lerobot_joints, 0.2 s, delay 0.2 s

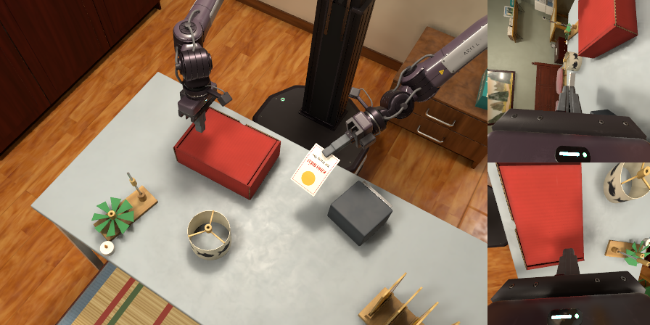R joints 25 -1 -14 66 -36 -78 -44, 582 -83 157, 17 7 -98, 98 5 17, 0. L joints -3 59 -53 95 24 8 -35, 481 244 177, 84 -42 -33, -34 5 -94, 0. Torso joints 927. Base. Camera 1103 429 1205, -41 -29 -87, -55 83 -2
{"right_j1.pos": 25.1, "right_j2.pos": -0.6, "right_j3.pos": -13.7, "right_j4.pos": 65.9, "right_j5.pos": -35.8, "right_j6.pos": -77.7, "right_j7.pos": -44.3, "right_grip.pos": 0, "left_j1.pos": -2.5, "left_j2.pos": 59.2, "left_j3.pos": -53.0, "left_j4.pos": 94.9, "left_j5.pos": 24.2, "left_j6.pos": 8.1, "left_j7.pos": -35.2, "left_grip.pos": 0, "t1.pos": 926.7, "forward.pos": 0.0, "left.pos": 0.0, "turn_left.pos": 0.0}

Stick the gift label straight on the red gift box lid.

{"right_j1.pos": 28.2, "right_j2.pos": 0.0, "right_j3.pos": -13.5, "right_j4.pos": 62.4, "right_j5.pos": -35.1, "right_j6.pos": -74.2, "right_j7.pos": -45.5, "right_grip.pos": 0, "left_j1.pos": 0.4, "left_j2.pos": 47.3, "left_j3.pos": -54.9, "left_j4.pos": 98.4, "left_j5.pos": 25.4, "left_j6.pos": -5.0, "left_j7.pos": -44.7, "left_grip.pos": 0, "t1.pos": 926.8, "forward.pos": 0.0, "left.pos": -0.1, "turn_left.pos": 0.0}
